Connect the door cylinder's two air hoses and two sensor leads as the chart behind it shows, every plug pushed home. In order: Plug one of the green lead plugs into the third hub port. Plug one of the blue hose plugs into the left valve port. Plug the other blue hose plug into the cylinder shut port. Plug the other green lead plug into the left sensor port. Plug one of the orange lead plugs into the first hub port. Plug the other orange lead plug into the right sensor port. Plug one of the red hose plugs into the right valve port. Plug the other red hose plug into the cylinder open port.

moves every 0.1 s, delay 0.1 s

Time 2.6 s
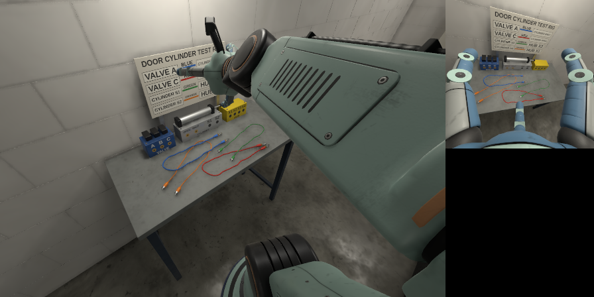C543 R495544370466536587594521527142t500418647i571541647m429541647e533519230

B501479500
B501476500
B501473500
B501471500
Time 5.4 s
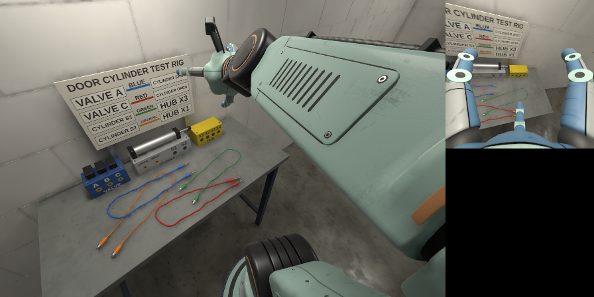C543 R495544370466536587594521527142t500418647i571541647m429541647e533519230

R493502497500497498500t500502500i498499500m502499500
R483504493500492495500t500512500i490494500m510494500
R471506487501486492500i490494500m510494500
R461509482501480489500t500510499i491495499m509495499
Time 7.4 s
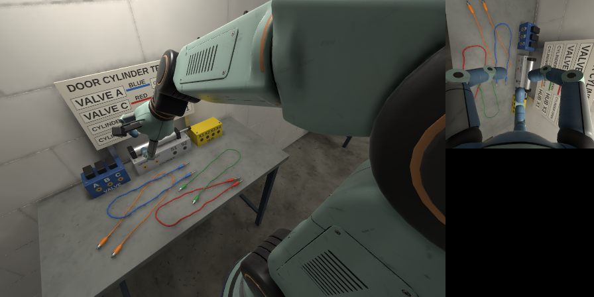C543 R446581346442579521473457586035t500470634i520512633m480512633e533509266

R512544525501477486500t500505499i499499500m501499500
R516546527500477488500t500504500
R521546526498478490500t500504499i498499499m502499499
R524546525497478491500t500504498i496497497m504497497
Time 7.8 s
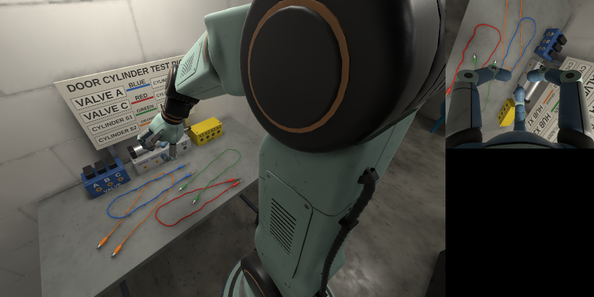C543 R451601357455589504437465569028t500477632i518511633m482511633e519509285

R526545523496479494500t500501500i501500500m499500500
R529546521495479496500i501501501
R531546517494479498500
R531547512493478500500i501501501m499501501
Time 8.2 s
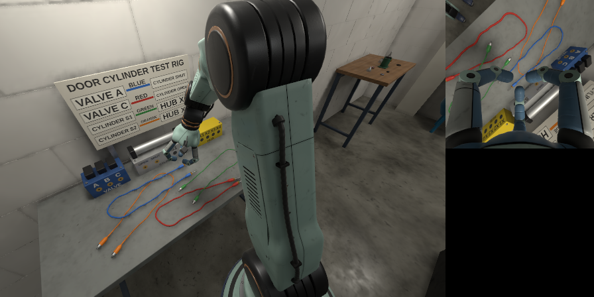C543 R463622367465593485414476546025t500479632i518510632m482510632e511516308

R530546507492476503500
R528545503491476505500
R523542499492479506500
R517539496492482506500
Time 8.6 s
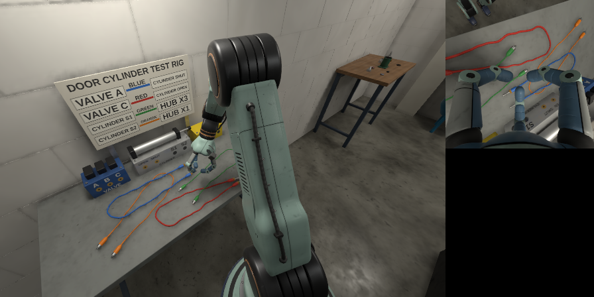C543 R477642370471588462404476516026t500479632i518511633m481511633e509529330

R510530497494490504500
R504522498496497501500
R501511499
hold
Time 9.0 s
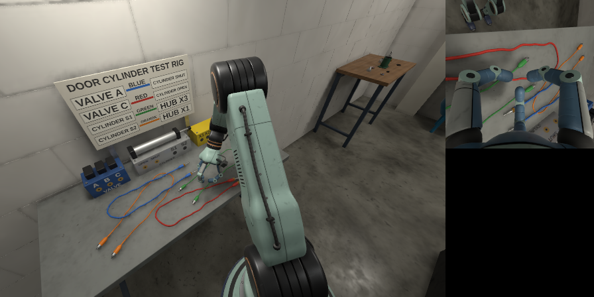C543 R482656368473582449404471502027t500479632i518511633m481511633e509540342

R500500500
hold
hold
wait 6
R497503497
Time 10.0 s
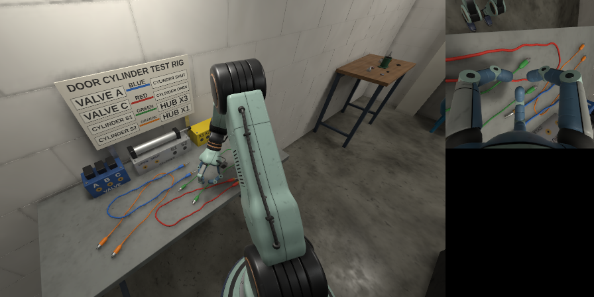C543 R482657368474582449404471503027t500479632i518511633m481511633e509541342

R494507493
R490511488
R487514485
R485516482
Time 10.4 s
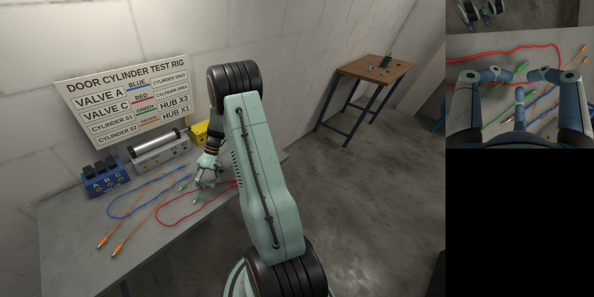C543 R478660364474582449404471503027t500479632i518511633m481511633e507541342

R484517482500500499500
R485517482
R487517484
R491515489
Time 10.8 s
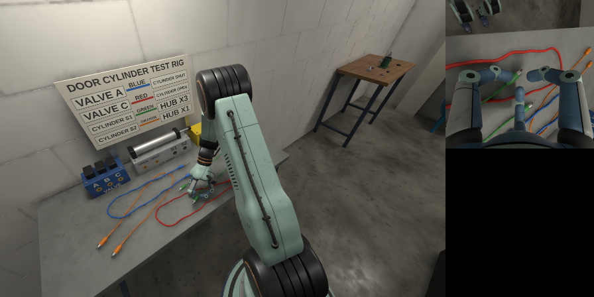C543 R472668356475582449404472503027t500479632i518511633m481511633e502544342

R496513495
R499510499
R500507501
R502503504
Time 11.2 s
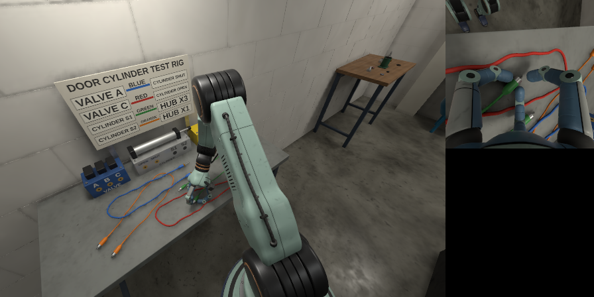C543 R470673354475582449404472503027t500479632i518511633m481511633e499547343

R504501507
R503501507
R502501505t500499501
Rm499499500
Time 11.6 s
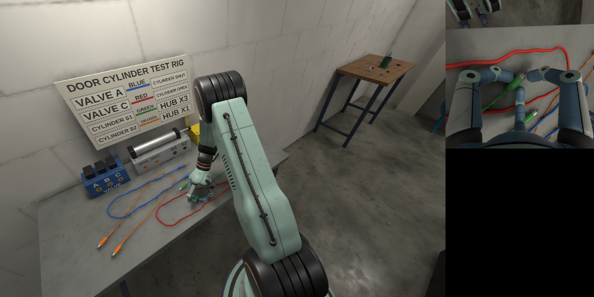C543 R471674357475582449404472503026t500480632i518511633m482511632e500548345

hold
Rt500498501
hold
hold
R501502501t500504500i496497500m504497500
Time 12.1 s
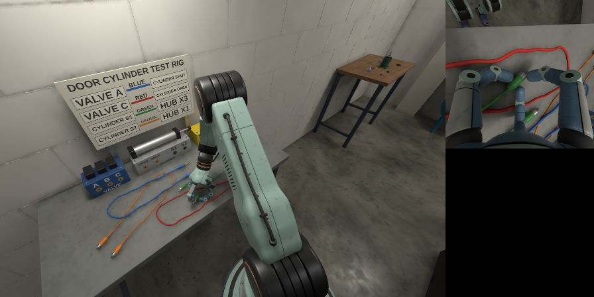C543 R471673357475582449404472503026t500479632i518511633m482511632e500548345

R501502502t500505500
Ri496497500
Rt500504500i495498500m504497500
Rt500503500i495498500m504497500
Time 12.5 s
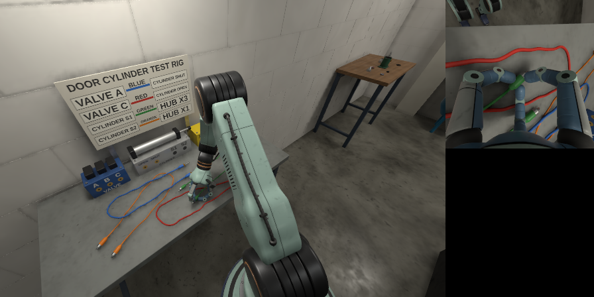C543 R471674357475582449404472503017t500484632i514508633m486509632e500548345

Rt500499500i499500500m500499500
R501500500t500502499i496498498m504497498
R500499500t500504498i494497496m505496496
R500495500m506496496
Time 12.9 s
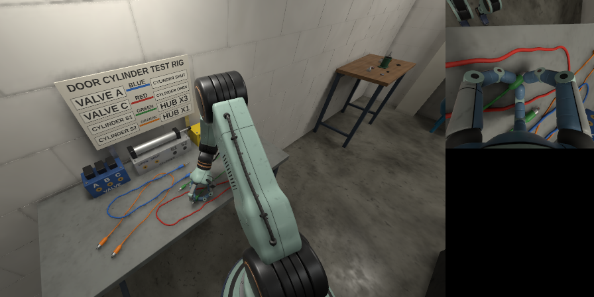C543 R472674357474582449404472503014t500485632i512507632m487508633e500548345

R500491500i496497497
R500487500t500503498
R500484500
R500487500i499500500
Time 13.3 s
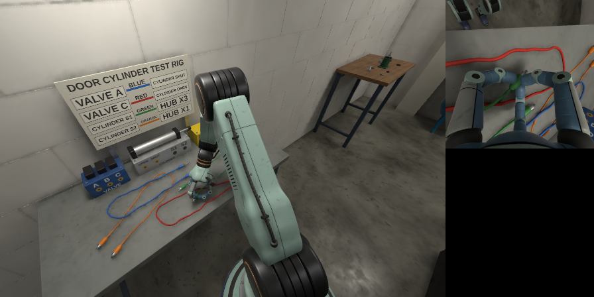C543 R471669357474582449404472503010t500485632i508505629m488508633e501546343

R500492500
hold
hold
hold
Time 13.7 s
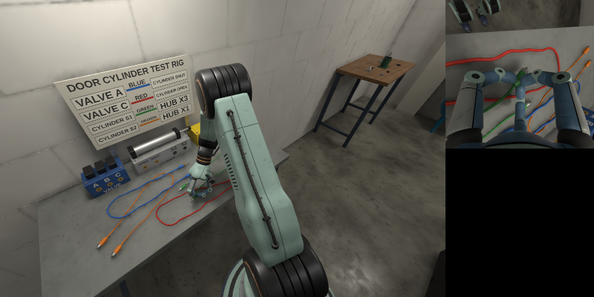C543 R471666357474582449404472503010t500486632i508505630m488508632e501543341

hold
R501498503500503501500
R502496507500509501500
R505494514501516501500
R507492520502522501500
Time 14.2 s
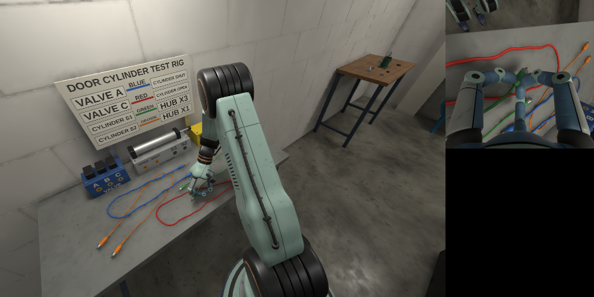C543 R472665359471582451405471509010t500486632i508505630m488508632e503542342

R509492526502525502500
R510493529502526502500
R512493532502527502500
R513493534502528502500
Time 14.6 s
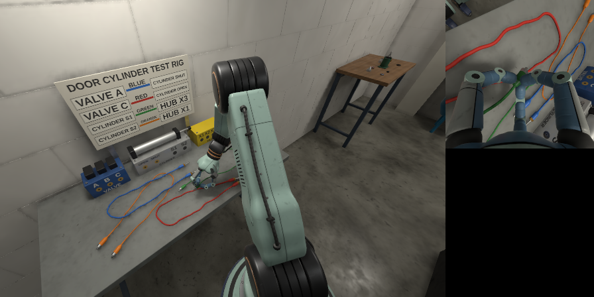C543 R475662370453582467415468541010t500486632i508505630m488508632e511539341

R515494536502528502500
R516496538502527502500t500504497i498499499m504494496
R516497541502527502500t500505497m505494496
R516498543501527502500i497498499
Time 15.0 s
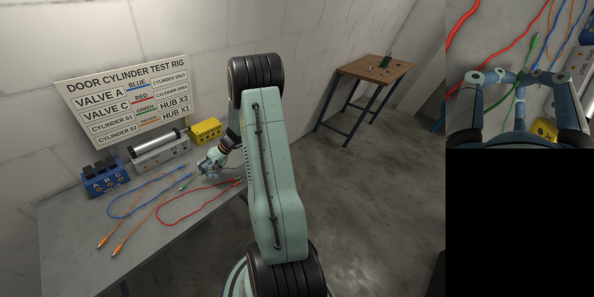C543 R481659387442581491440464572010t500486632i508505630m488508632e518538342

R517499545501527503500m506495495
R517500547502527504500
R516502548502527504500
R516504550501527505500
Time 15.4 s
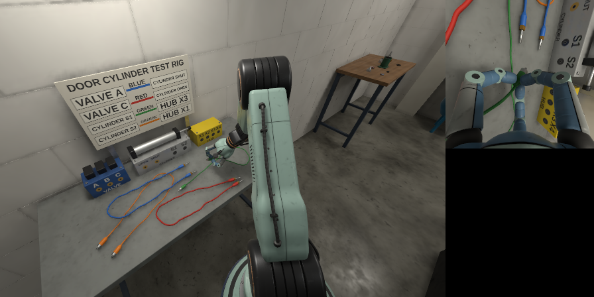C543 R488658408439578517475462589009t500486632i508505630m488507632e523540344

R513505551501527506500
R511507552501527506500
R507508548501525506500
R502509544500523507500
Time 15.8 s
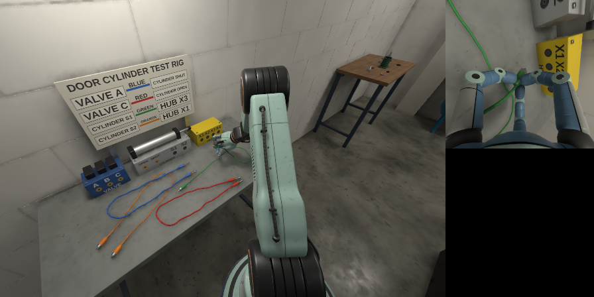C543 R495660431445573541516461591009t500486632i508505631m488507632e525547350

R498510537501518506500
R496510529501512504500
R495507520502506503500
R496504512
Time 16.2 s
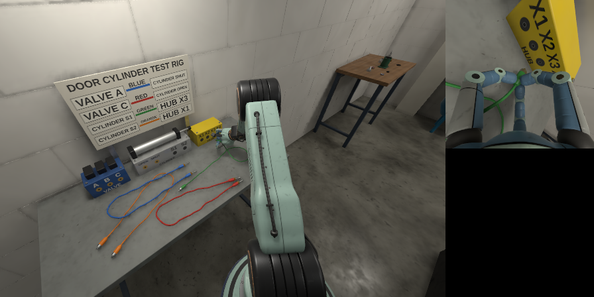C543 R495664447451568554543464583009t500486632i508505631m488507632e523556356

R497502506t500504497i498498498m504496497
Rt500503498m503497498
Ri499499498
hold
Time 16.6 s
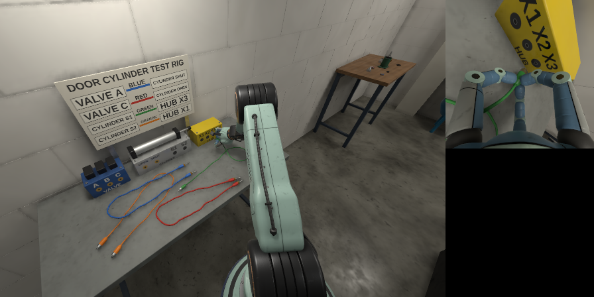C543 R494666451451567556545464582009t500486632i508505630m488507632e522559357

Ri499499499
hold
hold
R500500500503500502500
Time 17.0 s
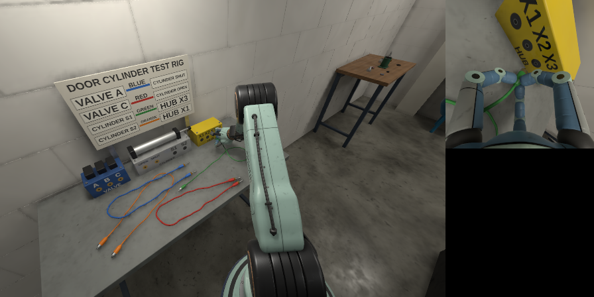C543 R494666451451567556545463582009t500486632i508504630m488507632e522559357

R500499501506499504500
R500499503509498507500
R501498504511497509500
R501498504509498508500
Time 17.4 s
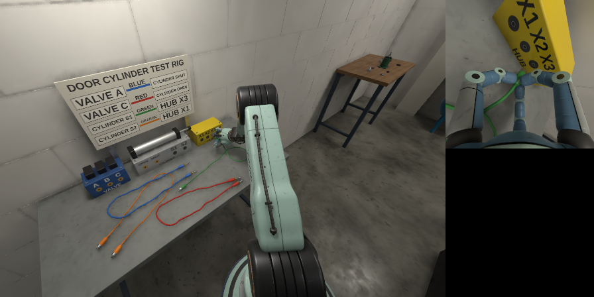C543 R494665452447559561546460579009t500486632i508504630m488507632e524561358

R500499502507498506500t500504497i498499499m504496497
R500499501504499503500m503497498
Ri499499499
Rt500503498
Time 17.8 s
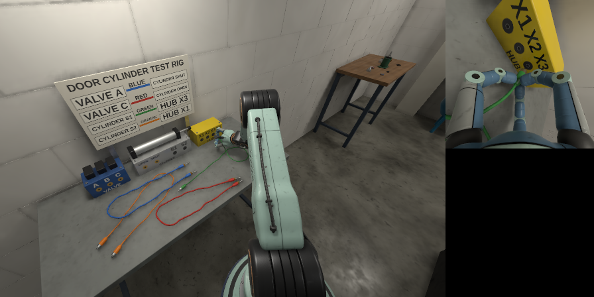C543 R494664453440548565547456576009t500486632i508504630m488507632e526564360

hold
hold
hold
hold
R499500502
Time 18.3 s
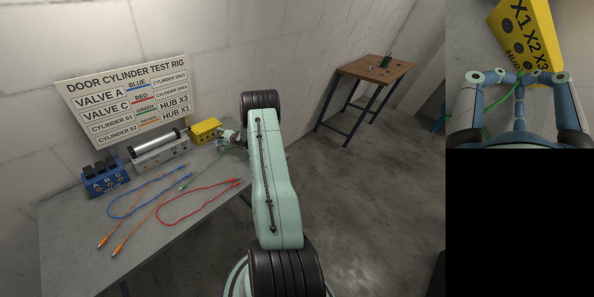C543 R494664453440547565547456576009t500486632i508504630m488507632e526564360

R497499504501500501500
R496499505
R496500505
R496500504
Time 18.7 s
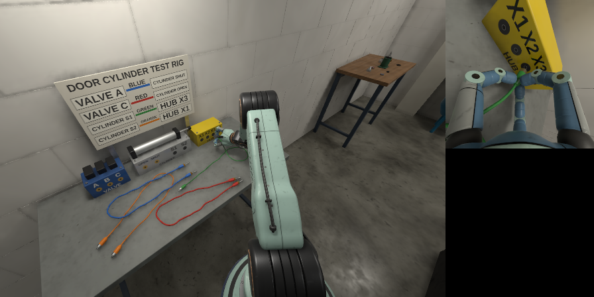C543 R492664454440546565548455576009t500486632i508504630m488507632e526565361

R497500503
hold
hold
hold
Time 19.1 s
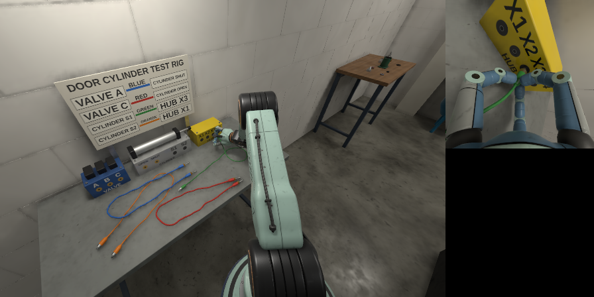C543 R492664455440546565548455576009t500486632i508504630m488507632e525566361

R499500501501500501500t500505496i497498498m505496496
R498500502t500509494i493496495m510494493
R497500502501500501500t500511492i489494491m514492489
R497500503502500501500
R497500503502500501500
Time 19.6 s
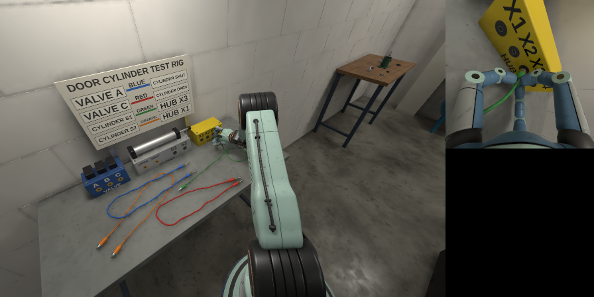C543 R491664456440545566548455575009t500486632i508504630m488507632e525567361

R496500503501500501500
hold
R497500503
hold
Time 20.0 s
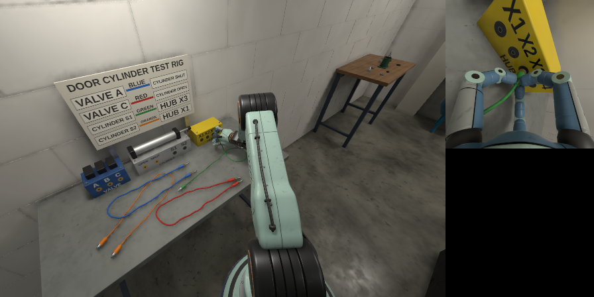C543 R491664456439543567549455574009t500486632i508504629m488507632e525567362

hold
R496500503
R496500504
R494500505
R493500506
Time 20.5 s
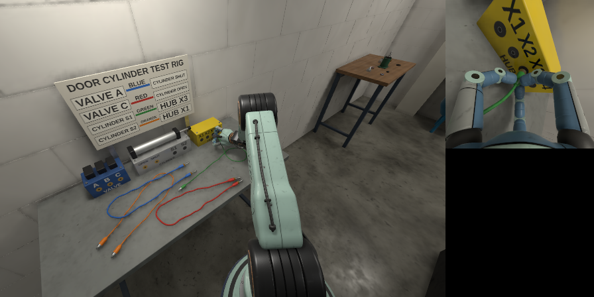C543 R491664456439544567549455574009t500486632i508504629m488507632e525567362

R493500507
hold
Ri489494493m515492489
R494500506
hold
